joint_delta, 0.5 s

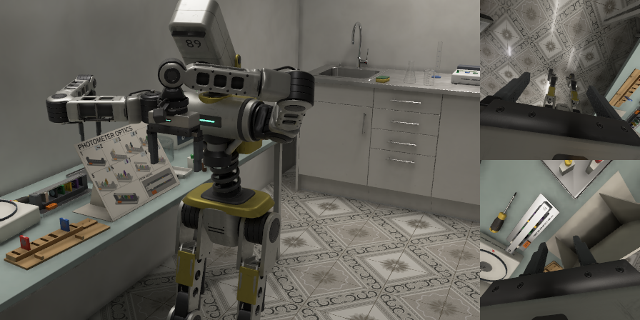R joints 88 60 86 98 90 95 146, -78 -617 1039, 0 0 -100, -83 56 0, 50. L joints 124 29 -101 86 -61 98 -124, 449 126 1216, 0 0 -100, 0 -100 0, 110. Torso joints 470. Base. Camera 1479 832 1639, -84 -44 -32, -46 89 0

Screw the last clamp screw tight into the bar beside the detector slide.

done
